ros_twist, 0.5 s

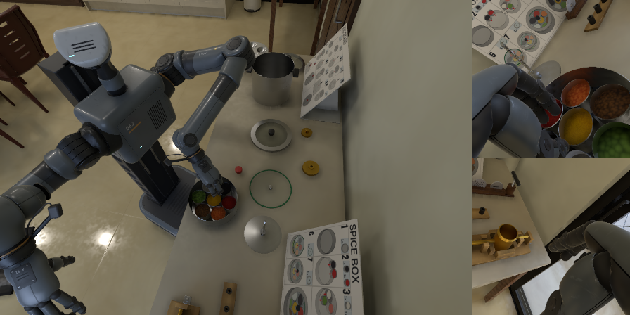R 354 -487 308, 0 1 -100, 83 -55 0, 96, tips 17 -13 122, 29 106 123, 6 107 125, -18 107 121. L 419 -60 94, 10 -3 -99, -95 28 -10, 29, tips 16 -24 124, 26 -70 125, 6 -70 125, -13 -40 66. Base. Camera 727 -327 898, -31 45 -84, 87 50 -5

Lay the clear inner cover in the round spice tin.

right_twist: {linear: {x: 0.000, y: 0.000, z: 0.000}, angular: {x: 0.00, y: 0.00, z: 0.00}}
right_gripper: {position: 0.096}
right_thumb: {thumb_x: 0.000, thumb_y: 0.000, thumb_z: 0.000}
right_index: {index_x: 0.000, index_y: 0.000, index_z: 0.000}
right_middle: {middle_x: 0.000, middle_y: 0.000, middle_z: 0.000}
right_ring: {ring_x: 0.000, ring_y: 0.000, ring_z: 0.000}
left_twist: {linear: {x: 0.164, y: 0.139, z: 0.013}, angular: {x: 0.03, y: 0.09, z: -0.02}}
left_gripper: {position: 0.030}
left_thumb: {thumb_x: 0.000, thumb_y: 0.000, thumb_z: 0.000}
left_index: {index_x: 0.000, index_y: 0.000, index_z: 0.000}
left_middle: {middle_x: 0.000, middle_y: 0.000, middle_z: 0.000}
left_ring: {ring_x: 0.000, ring_y: 0.000, ring_z: 0.000}
cmd_vel: {linear: {x: 0.000, y: 0.000}, angular: {z: 0.000}}
